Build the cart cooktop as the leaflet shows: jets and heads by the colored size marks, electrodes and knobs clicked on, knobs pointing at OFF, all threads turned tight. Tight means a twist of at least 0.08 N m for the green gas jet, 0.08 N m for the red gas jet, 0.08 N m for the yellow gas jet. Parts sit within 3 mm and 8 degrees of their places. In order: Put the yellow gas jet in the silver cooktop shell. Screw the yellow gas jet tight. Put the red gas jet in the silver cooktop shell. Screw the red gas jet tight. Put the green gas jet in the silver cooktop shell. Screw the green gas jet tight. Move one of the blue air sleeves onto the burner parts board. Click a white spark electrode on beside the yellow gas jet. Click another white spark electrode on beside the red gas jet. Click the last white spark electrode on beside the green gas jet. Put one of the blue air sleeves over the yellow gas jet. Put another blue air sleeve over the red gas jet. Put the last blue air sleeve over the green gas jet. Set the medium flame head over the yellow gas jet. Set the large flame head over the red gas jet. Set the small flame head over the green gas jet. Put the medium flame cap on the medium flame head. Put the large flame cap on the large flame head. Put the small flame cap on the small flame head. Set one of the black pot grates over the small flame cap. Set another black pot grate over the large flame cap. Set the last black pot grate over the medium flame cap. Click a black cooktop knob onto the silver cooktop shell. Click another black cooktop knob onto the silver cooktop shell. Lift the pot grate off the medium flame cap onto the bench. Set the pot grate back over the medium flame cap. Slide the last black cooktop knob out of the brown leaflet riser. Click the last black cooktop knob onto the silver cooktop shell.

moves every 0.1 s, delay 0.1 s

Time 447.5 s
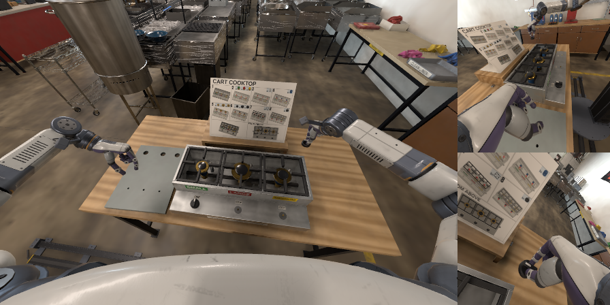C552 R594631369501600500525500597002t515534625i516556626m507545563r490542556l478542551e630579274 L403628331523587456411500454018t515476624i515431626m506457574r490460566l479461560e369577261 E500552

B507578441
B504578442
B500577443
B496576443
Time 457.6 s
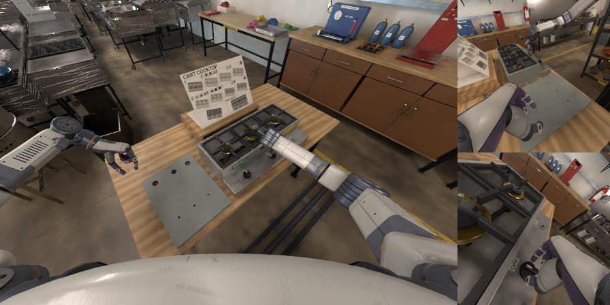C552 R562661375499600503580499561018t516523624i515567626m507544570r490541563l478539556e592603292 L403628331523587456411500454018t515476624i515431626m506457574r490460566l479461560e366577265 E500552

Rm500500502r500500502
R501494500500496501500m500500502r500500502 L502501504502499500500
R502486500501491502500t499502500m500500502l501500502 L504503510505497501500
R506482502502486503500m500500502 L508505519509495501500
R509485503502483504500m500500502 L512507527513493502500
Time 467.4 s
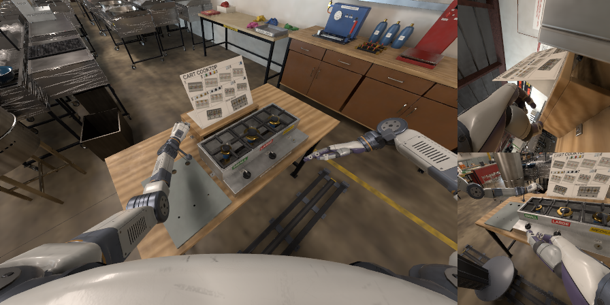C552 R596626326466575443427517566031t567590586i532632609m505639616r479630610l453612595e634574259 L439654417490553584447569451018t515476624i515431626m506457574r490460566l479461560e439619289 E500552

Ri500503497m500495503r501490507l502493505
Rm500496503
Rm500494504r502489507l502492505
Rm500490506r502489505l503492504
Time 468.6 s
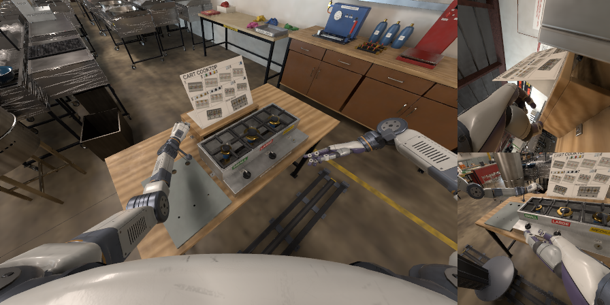C552 R596626326466575443427517566024t569588587i533639602m505612628r483597624l461585607e634574259 L439654417490553584447569451018t515476624i515431626m506457574r490460566l479461560e439619289 E500552

Ri501504494m500488501r502489500l502491500
Ri501504495m500487501r502488499l503491500
Rm500487500r501488499l503490499
Rm500487500r501488498l502491499
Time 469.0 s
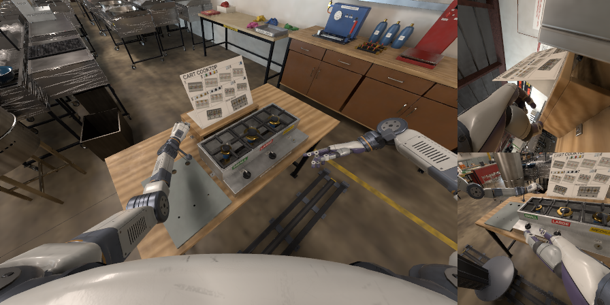C552 R596626326466575443427517566018t569588587i534643597m505599630r485585624l464575607e634574259 L439654417490553584447569451018t515476624i515431626m506457574r490460566l479461560e439619289 E500552

Ri500501498m500488499r501488498l502491498
Rm500488498r501489497l502491498
Rm500488498r501489496l502492497
Rm500488497r501490496l503492497
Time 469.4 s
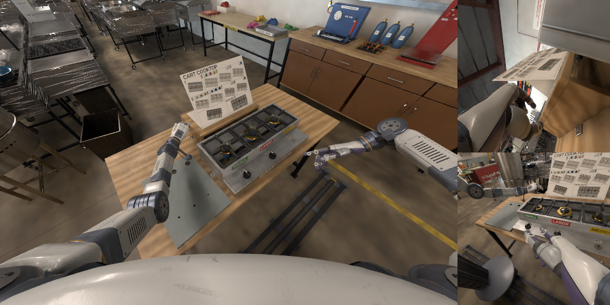C552 R596626326466575443427517566010t569588587i534644596m505580629r486568622l467561605e634574259 L439654417490553584447569451018t515476624i515431626m506457574r490460566l479461560e439619289 E500552

Rm500488496l503494497
Rm500489496
Ri500502497m500499500l501500500
Rt499501499i500502498m500498500r500499500l500499500
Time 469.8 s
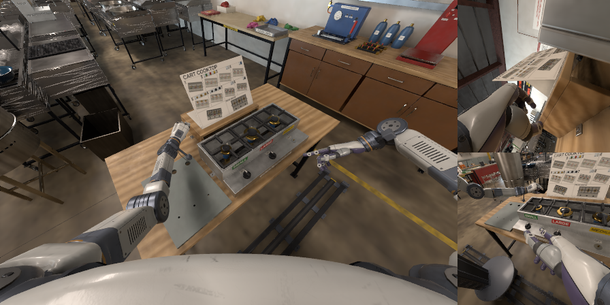C552 R596626326466575443427517566002t569588587i534643597m505565625r487558618l470553601e634574259 L439654417490553584447569451018t515476624i515431626m506457574r490460566l479461560e439619289 E500552

Rt496503499i500501499m500497499r500498499l499498499
Rt496503499m500495498r500498499
Rt495503499i500499501r501498499
Rt496502499m500498499l501499500
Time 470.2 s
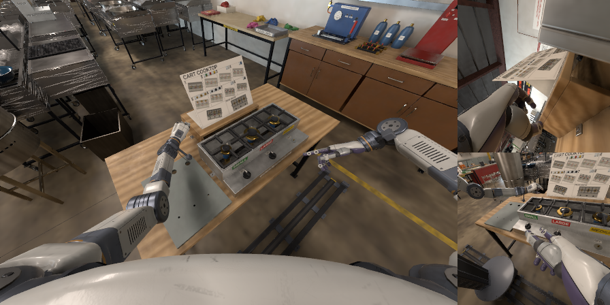C552 R596626326466575443427517566000t566590586i534644596m505562624r487556617l470552601e634574259 L439654417490553584447569451018t515476624i515431626m506457574r490460566l479461560e439619289 E500552

Rt497502499m500498499
Rt497502499i500498502m500498499
Ri499497503
Ri499497503
Ri499496504
Ri500496505
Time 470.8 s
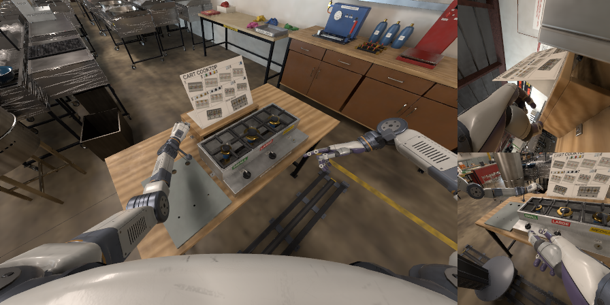C552 R596626326466575443427517566000t560593584i533640600m505559623r488555616l471551601e634574259 L439654417490553584447569451018t515476624i515431626m506457574r490460566l479461560e439619289 E500552

Ri500495505
hold
hold
Ri499497502
Ri499496503
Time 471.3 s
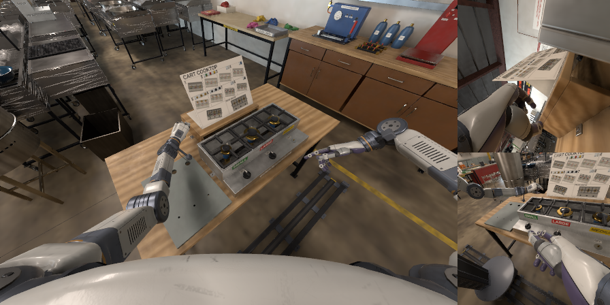C552 R596626326466575443427517566000t560593584i533634606m505559623r488555616l471551601e634574259 L439654417490553584447569451018t515476624i515431626m506457574r490460566l479461560e439619289 E500552

Ri499496503
Ri499495504
Ri499495504
Ri499495504
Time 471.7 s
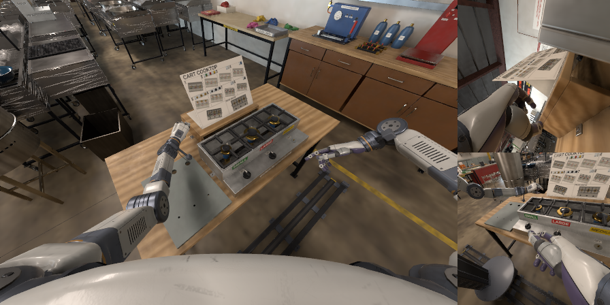C552 R596626326466575443427517566000t560593584i532630609m505559623r488555616l471551601e634574259 L439654417490553584447569451018t515476624i515431626m506457574r490460566l479461560e439619289 E500552

Ri500496503
Ri500496502
hold
Ri499497502
Ri499496502
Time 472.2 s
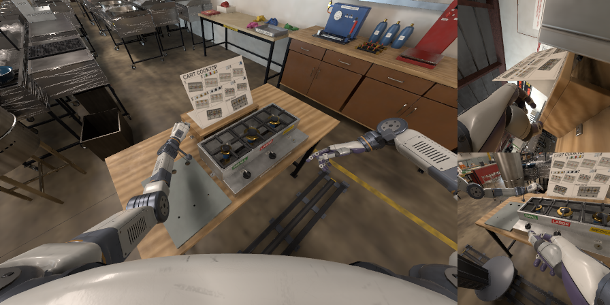C552 R596626326466575443427517566000t560593584i531623614m505559623r488555616l471551601e634574259 L439654417490553584447569451018t515476624i515431626m506457574r490460566l479461560e439619289 E500552

Ri499496502
hold
Ri500496502
Ri500495502
hold
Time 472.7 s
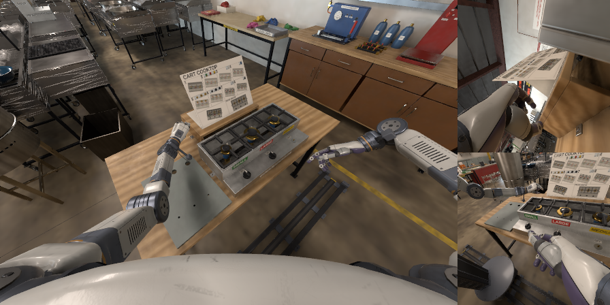C552 R596626326466575443427517566000t560593584i530618616m505559623r488555616l471551601e634574259 L439654417490553584447569451018t515476624i515431626m506457574r490460566l479461560e439619289 E500552

Ri499496502
Ri499495502
hold
Ri499496501
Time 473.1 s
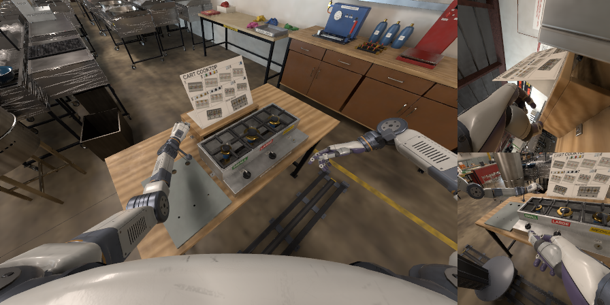C552 R596626326466575443427517566000t560593584i530613619m505559623r488555616l471551601e634574259 L439654417490553584447569451018t515476624i515431626m506457574r490460566l479461560e439619289 E500552

Ri499496501
Ri499496501
Ri500495502
Ri500495501
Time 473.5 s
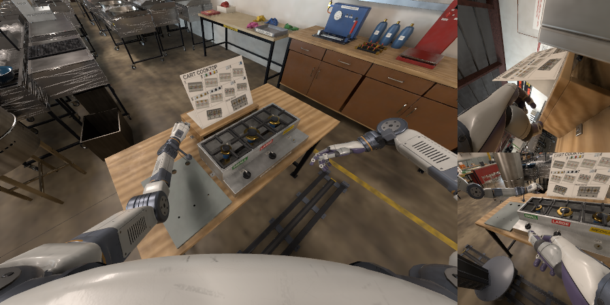C552 R596626326466575443427517566000t560593584i528606621m505559623r488555616l471551601e634574259 L439654417490553584447569451018t515476624i515431626m506457574r490460566l479461560e439619289 E500552

Ri500495501
Ri499496501
Ri499495501
hold
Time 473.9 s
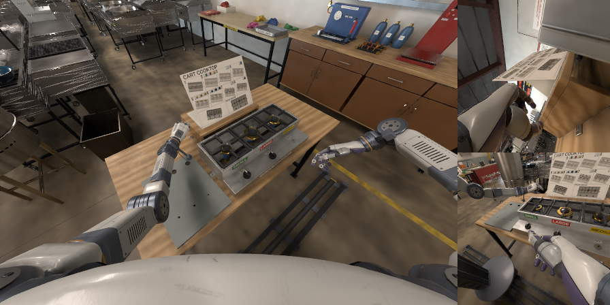C552 R596626326466575443427517566000t560593584i528600622m505559623r488555616l471551601e634574259 L439654417490553584447569451018t515476624i515431626m506457574r490460566l479461560e439619289 E500552

Ri500496500
Ri500496500
Ri499496501
Ri499495501
Ri499495501
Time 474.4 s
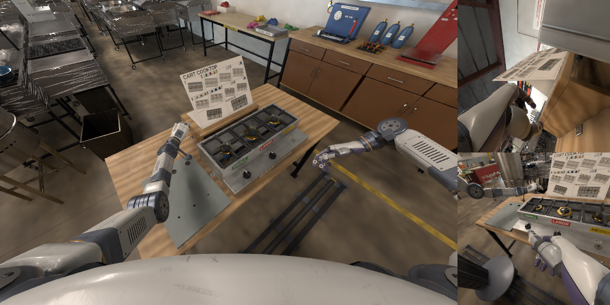C552 R596626326466575443427517566000t560593584i528595622m505559623r488555616l471551601e634574259 L439654417490553584447569451018t515476624i515431626m506457574r490460566l479461560e439619289 E500552

hold
Ri500497500
Ri500497500
hold
Ri499497500
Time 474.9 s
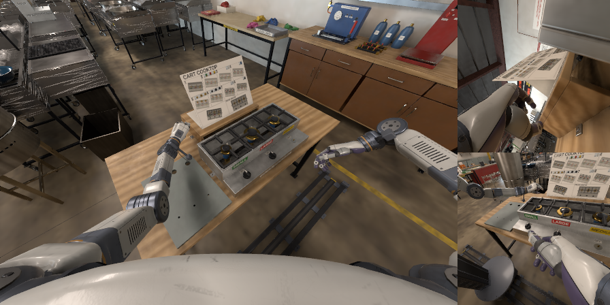C552 R596626326466575443427517566000t560593584i527588623m505559623r488555616l471551601e634574259 L439654417490553584447569451018t515476624i515431626m506457574r490460566l479461560e439619289 E500552

Ri499497500
hold
Ri500497500
hold
Ri500497499
hold
Ri500497499
Rt500501499i499497500
Rt504496502i499500501m500498498
Rt510473518i497509503m500490489r500494494l500498498
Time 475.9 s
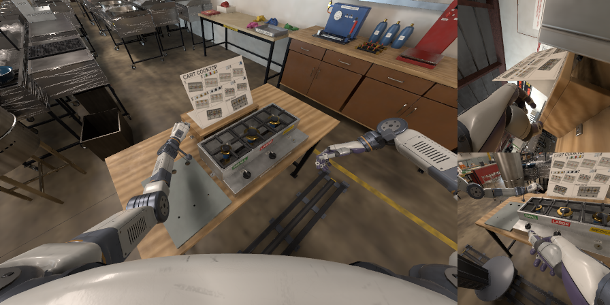C552 R596626326466575443427517566000t560594584i525580622m505559623r488555616l471551601e634574259 L439654417490553584447569451018t515476624i515431626m506457574r490460566l479461560e439619289 E500552

Rt498438537i496516504m500484472r501485479l503491490
Rt463410538i493521501m501488463r502485463l506488476
Rt447420523i494513499m501495469r501492462l506490467
Rt455449505i494509497m501499482r501499474l506496473
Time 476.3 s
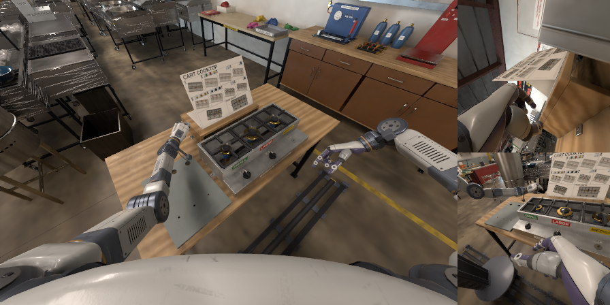C552 R596626326466575443427517566015t562540618i521597626m505543596r489541595l473542590e634574259 L439654417490553584447569451018t515476624i515431626m506457574r490460566l479461560e439619289 E500552

Rm500499492r500500488l504501483
Rt492492497m500500495r500500494
Rm500501496r500500496
Rr500500498
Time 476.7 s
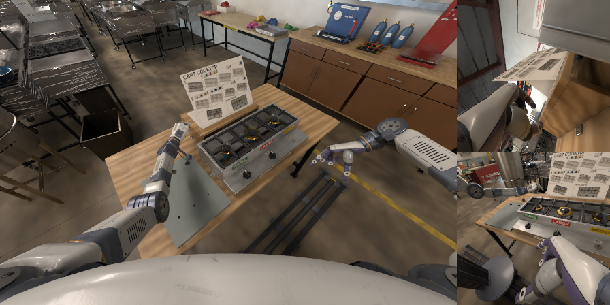C552 R596626326466575443427517566070t516489623i515606623m506543576r490539568l479539560e634574259 L439654417490553584447569451018t515476624i515431626m506457574r490460566l479461560e439619289 E500552

Rr500501499
Rt500499500
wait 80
Ri500498501
Rt510505502i501504499m500500503
Rt540530500i504514494m499505525r500498510l500499503
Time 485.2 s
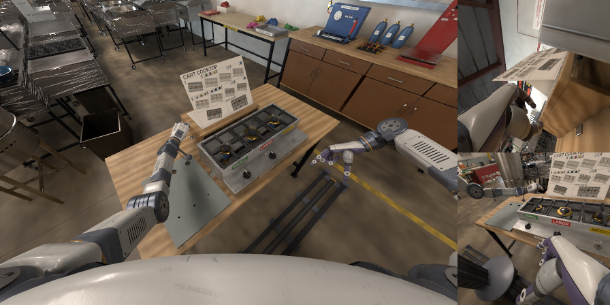C552 R596626326466575443427517566073t515487623i515606624m506544574r490540566l479539560e634574259 L439654417490553584447569451018t515476624i515431626m506457574r490460566l479461560e439619289 E500552

Rt559561485i508529483m497543550r497518543l498504524
Rt548585465i510532476m498596533r493567551l489533543
Rt507589452i508525478m499602502r493600523l484572531
Ri504511488m502569478r495583494l485577504
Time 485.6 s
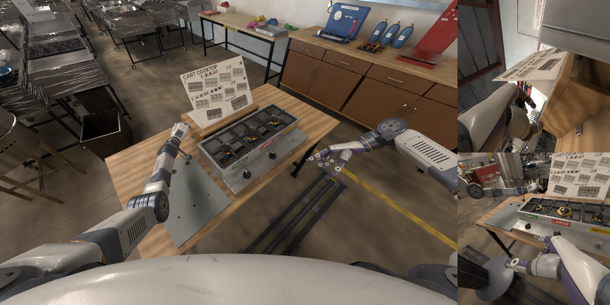C552 R596626326466575443427517566051t574541611i522631610m503583625r487556609l478543585e634574259 L439654417490553584447569451018t515476624i515431626m506457574r490460566l479461560e439619289 E500552

Rt480531481i502504496m501517490r499541481l488549486
Rt490508496i500499501m501500500r500512490
Rt497501500i499477512m500483511r501499500l498505495
Rt502497503i497453511m500461512r502476511l501490506
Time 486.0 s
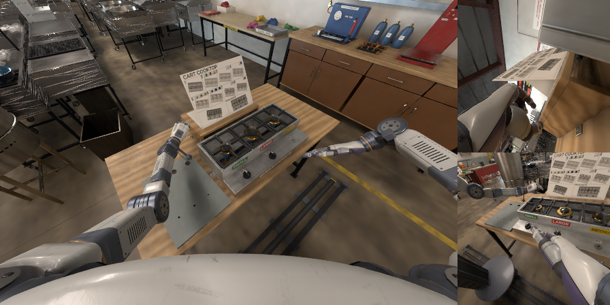C552 R596626326466575443427517566027t561602575i526641601m504647608r483639603l462617590e634574259 L439654417490553584447569451018t515476624i515431626m506457574r490460566l479461560e439619289 E500552

Rt503495504i497449503m500449505r503454509l504470509
Rt504495504i498464492m500456494r503448500l506458503
Rm500474491r502467495l505463495
Ri500494496r501485496
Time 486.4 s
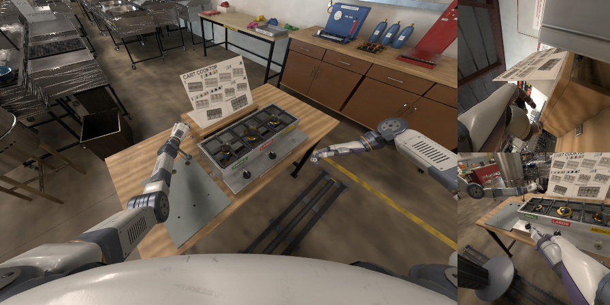C552 R596626326466575443427517566000t562598579i523586609m505595616r486596612l465590598e634574259 L439654417490553584447569451018t515476624i515431626m506457574r490460566l479461560e439619289 E500552

Rr500493497l501492497
Rl501497499
hold
hold
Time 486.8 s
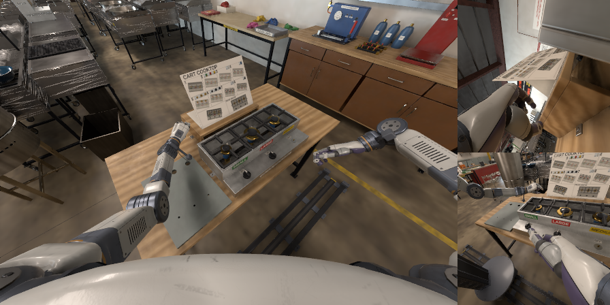C552 R596626326466575443427517566000t564596580i523580605m504584611r487580607l468570592e634574259 L439654417490553584447569451018t515476624i515431626m506457574r490460566l479461560e439619289 E500552

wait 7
Ri500490495m500489495r501490495l501492495
Ri500487493m500485492r501486492l501490493
Ri499488492m500486492r501487492l501490493
Ri499489491m500488491r501489491l501491492
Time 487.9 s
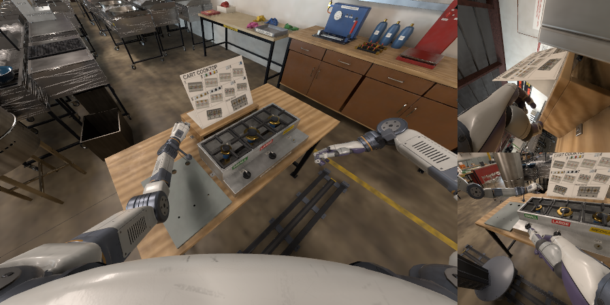C552 R596626326466575443427517566000t564596580i523575602m504579609r487573603l469564589e634574259 L439654417490553584447569451018t515476624i515431626m506457574r490460566l479461560e439619289 E500552

Ri500491491m500490490r500490490l501492492
Ri500491490m500491489r500491490l501494491
Ri500493490m501492489r500493489l501495491
Ri500494490m501493489r500494489l500496491
